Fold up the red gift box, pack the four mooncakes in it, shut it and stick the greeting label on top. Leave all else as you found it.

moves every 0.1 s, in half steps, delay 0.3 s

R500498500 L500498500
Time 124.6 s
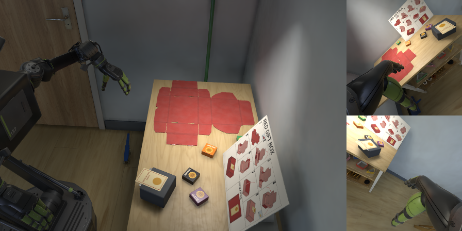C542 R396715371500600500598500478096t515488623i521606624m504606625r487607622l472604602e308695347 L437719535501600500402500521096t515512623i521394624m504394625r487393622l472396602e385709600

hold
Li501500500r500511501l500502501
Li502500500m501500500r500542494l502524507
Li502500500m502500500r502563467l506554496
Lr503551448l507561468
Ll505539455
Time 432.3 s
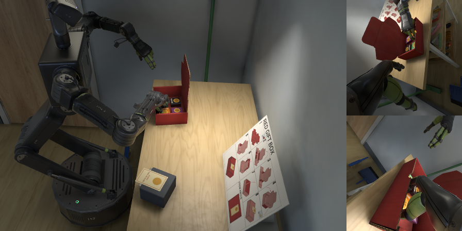C542 R493771556534594507489497599053t515508625i524575626m506576625r490542556l478542551e457714460 L467743633528594520435503576096t515512623i524394624m507394625r490460566l479461560e380706688

hold
hold
hold
R499498496
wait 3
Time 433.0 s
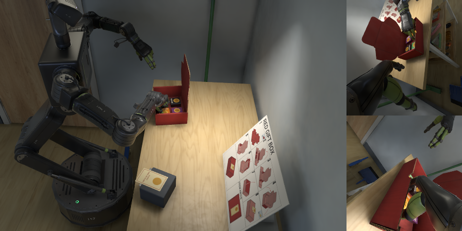C542 R493771556534594507489497599053t515508625i523575625m507576626r489543556l478542551e457714459 L467743633528594520435503576096t515512623i524394624m507394625r490460566l479461560e380706688

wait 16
Rt502519498i500490498
hold
hold
hold
hold
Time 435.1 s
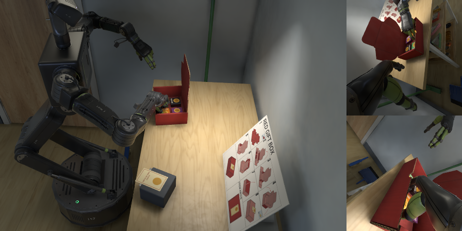C542 R493771555534594507489497599053t516507624i523575625m507576626r489543556l478542551e457714459 L467743633528594520435503576096t515512623i524394624m507394625r490460566l479461560e380706688

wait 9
Rt500511500i499495499m499495499
Rt500501500i500499500m500499500
Rt500498500i500502500m500502500
Rt500496500i500504500m501504500
Rt500492500i500514500m500514500r500499502l500499501
Rt499491500i500516500m500516500r501497503l501498503
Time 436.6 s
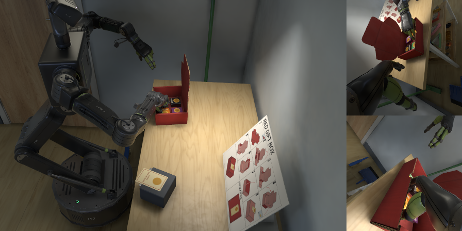C542 R493771555534594507489497599054t516506624i523575625m507576626r489543556l478542551e457714459 L467743633528594520435503576096t515512623i524394624m507394625r490460566l479461560e380706688

Rt499497500i500511500m499511500r500498506l501498506
Rt499503500m499504499r500499505l500499504
Rr500499504
Rr500499503l500500502
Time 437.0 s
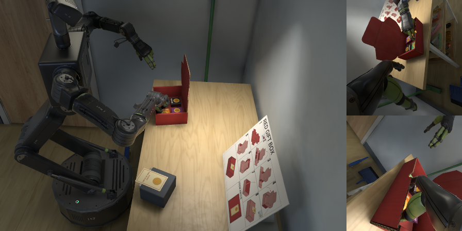C542 R493771555534594507489497599075t516498624i524588626m507588626r490541558l478541552e457714459 L467743633528594520435503576096t515512623i524394624m507394625r490460566l479461560e380706687

R498496499r500500502
R498492499r500500502
R499490498r500501502l501500501
R499494498
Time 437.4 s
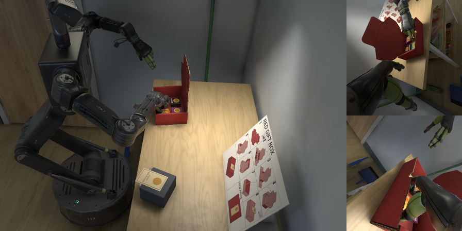C542 R493771555534594507489497599076t515501624i524592626m506592625r490539564l478540557e457714459 L467743633528594520435503576096t515512623i524394624m507394625r490460566l479461560e380706687

Rl500500501
Rl500499501
hold
R499496498 L499496498
R499486498e500488500 L499486498e500488500
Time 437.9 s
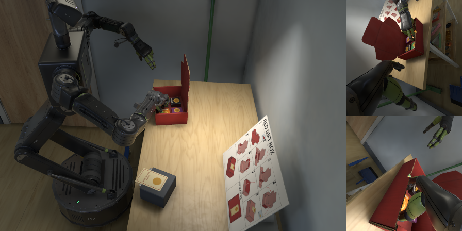C542 R493770555534594507489497599076t515501624i524592626m506592625r490540566l478539559e457713459 L467743633528594520435503576096t515512623i524394624m507394625r490460566l479461560e380706687

R499470498e500472500 L499470498e500472500
R498456499e500458500 L498456499e500458500
R498448499e501452498 L497448497e500454500
R498444499e501450498 L497444497e502454501
R499450498e501454498 L499448498e502456501
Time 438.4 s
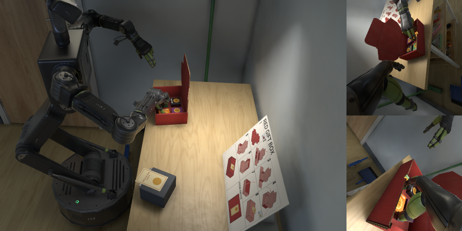C542 R493764555534594507489497599076t515501624i524592626m506592625r490540566l478539559e457708459 L467737633528594520435503576096t515512623i524394624m507394625r490460566l479461560e380700687

R499456498e500458500 L498454499e500460500
R499458498e500460500 L498458499e500462500
R499460498e500462500 L499462498e500462500
R499468498e500466500 L499466498e500464500
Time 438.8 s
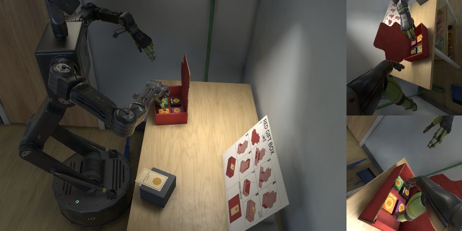C542 R493755555534594507489497599076t515501624i524592626m506592625r490540566l478539559e457700459 L467727633528594520435503576096t515512623i524394624m507394625r490460566l479461560e380693688

R498480499e499474502 L499478498e498472499
R496492499 Le498488499
hold
L496498499
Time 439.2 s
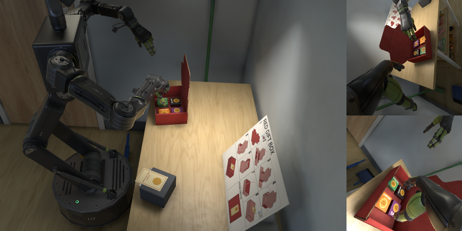C542 R493747555534594507489497599076t515501624i524592626m506592625r490540566l478539559e457690459 L467720633528594520435503576096t515512623i524394624m507394625r490460566l479461560e380683688

hold
hold
R502474499508516500500t500503500i500497500m500496500 L522502496494504500500t500494501i500504501m500504500
R507448498516532500500t500512500i500489500m500488500 L546510492487506501500t500490502i500508501m500505500
